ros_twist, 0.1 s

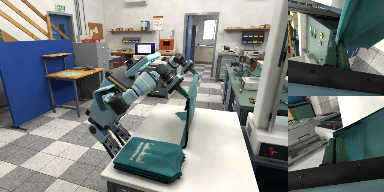R 631 -299 356, 78 -1 -63, -63 0 -78, 4. L 624 329 357, 78 1 -62, -62 0 -78, 4. Base. Camera 756 -1327 696, -34 89 -32, 94 35 -1

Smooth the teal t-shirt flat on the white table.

right_twist: {linear: {x: 0.079, y: -0.004, z: -0.080}, angular: {x: -0.04, y: 0.06, z: -0.01}}
right_gripper: {position: 0.000}
left_twist: {linear: {x: 0.080, y: 0.004, z: -0.075}, angular: {x: -0.01, y: 0.10, z: 0.04}}
left_gripper: {position: 0.000}
cmd_vel: {linear: {x: 0.000, y: 0.000}, angular: {z: 0.00}}
